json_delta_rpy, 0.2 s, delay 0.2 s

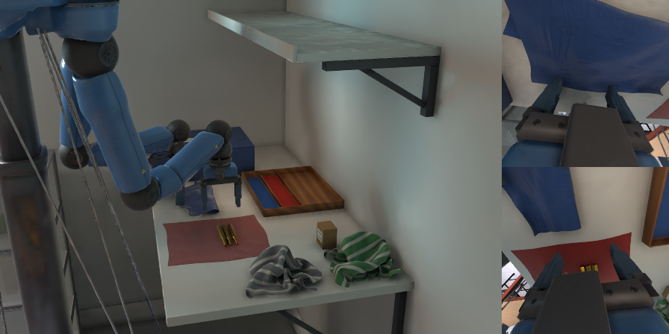R 407 26 54, 0 0 -100, 100 -7 0, 90. L 308 219 14, -6 0 -100, -7 -100 0, 84. Base. Camera 71 -1374 709, 28 90 -35, 95 -30 -1

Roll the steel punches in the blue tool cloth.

{"left": {"position": {"x": -2.3, "y": 0.0, "z": 0.1}}}
